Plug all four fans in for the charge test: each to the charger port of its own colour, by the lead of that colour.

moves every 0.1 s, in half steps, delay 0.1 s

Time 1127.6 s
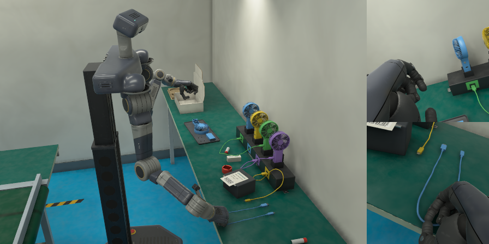C526 R525767551490591539597500525000t518539606i519552608m506544572r490540564l479539558e451711574 L504690731545588486416536460017t517475606i517430608m506456574r490459566l479461560e433712686

R498468501t500506497i501494496m500500497r500500497l501500498
R501454502500502500500t500504499i501496498m500500497r500500497l500500498
R505434503501502502500t500503499m500500497r500500497l500500498
R507418502502504501500m500500497r500501498
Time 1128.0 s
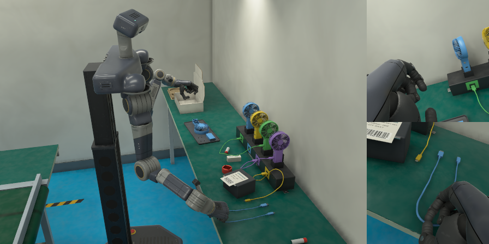C526 R526759552490591539597500524000t518539607i519552608m506544568r490540560l479540555e451712574 L504690731545588486416536460017t517475606i517430608m506456574r490459566l479461560e433712686

R509412502504506499500t500503498l500501499
R509414504506506498500r500502500
R509414504507508496500
R509414504509510493500m500500501
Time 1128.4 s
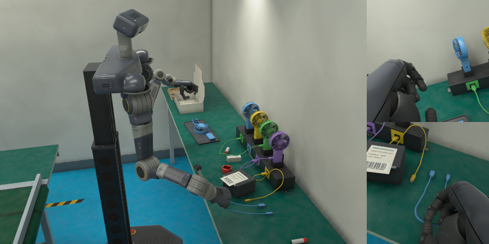C526 R528738552493590543598498519000t518539607i520551608m506544566r490542559l479541554e452711573 L504690731545588486416536460017t517475606i517430608m506456574r490459566l479461560e433712686

R509414504510512493500
R507416502512514490500e502496487
R507418502511516488500
R504420501509518489500
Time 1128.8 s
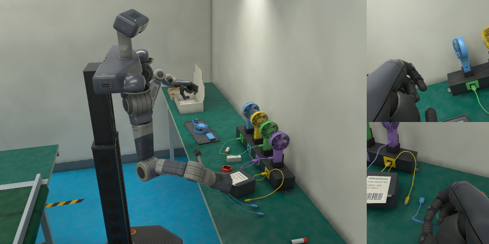C526 R531722553503587549599491509000t518539607i520551608m506544567r490542559l479541554e453711571 L504690731545588486416536460017t517475606i517430608m506456574r490459566l479461560e432712686

R501420502510522491500
R499422502510524491500
R496426501507524490500
R496428499506526490500
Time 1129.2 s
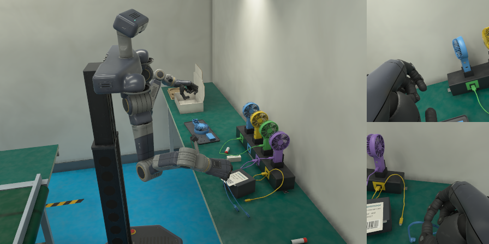C526 R532702553520583553598483490000t518538607i520551608m506544567r490542559l479541554e453711571 L504690731545588486416536460017t517475606i517430608m506456574r490459566l479461560e432712686

R494428500506526490500
R494430500506526490500
R494438500504524491500
R494448500502520491500
